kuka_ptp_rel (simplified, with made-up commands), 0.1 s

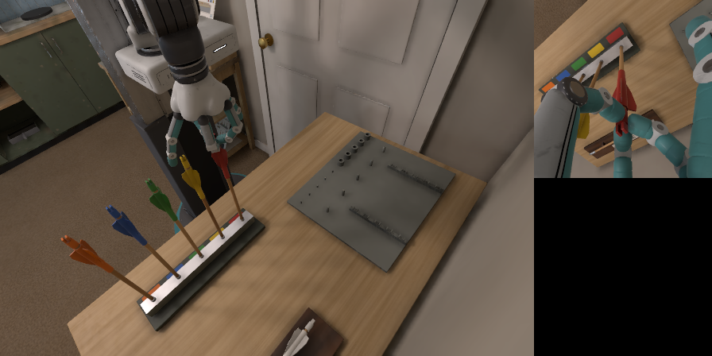R joints 20 13 116 1 49 -19, 495 -155 350, 2 0 -100, 100 -2 2, 7, tips 0 -11 132, 89 -29 145, 6 9 132, -7 10 132, -89 -29 145. Torso joints 829. Base. Camera 889 -357 718, -50 41 -76, 72 68 -11

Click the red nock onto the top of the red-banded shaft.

PTP_REL {A1 -0.04, A2 -0.09, A3 -0.06, A4 0.00, A5 0.15, A6 0.04}
GRIP(0.0)
